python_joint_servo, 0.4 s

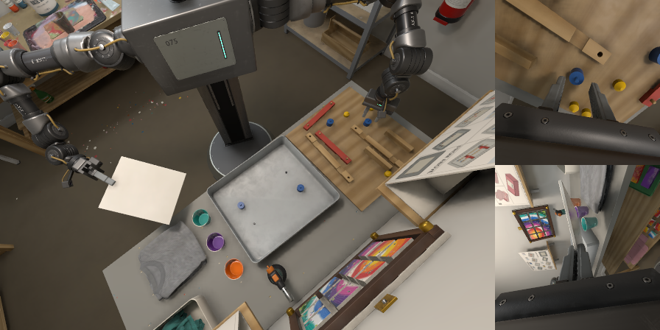R joints 50 101 -99 114 18 33 -33, 384 -450 200, 63 71 -31, -14 -29 -95, 3. L joints 94 87 -117 103 -67 -5 -120, 328 596 69, 0 0 -100, -71 -70 0, 40. Torso joints 773. Base. Camera 757 89 915, -39 -4 -92, 22 97 -14
right.servo_j([0.865, 1.758, -1.732, 1.990, 0.308, 0.581, -0.569])
right.gripper.move(0.003)
left.servo_j([1.639, 1.521, -2.048, 1.803, -1.170, -0.085, -2.099])
left.gripper.move(0.040)
torso.move(0.773)
base.move(0.000, 0.000, 0.000)

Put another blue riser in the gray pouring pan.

right.servo_j([0.865, 1.758, -1.734, 1.989, 0.314, 0.583, -0.566])
right.gripper.move(0.000)
left.servo_j([1.628, 1.519, -2.053, 1.793, -1.155, -0.087, -2.106])
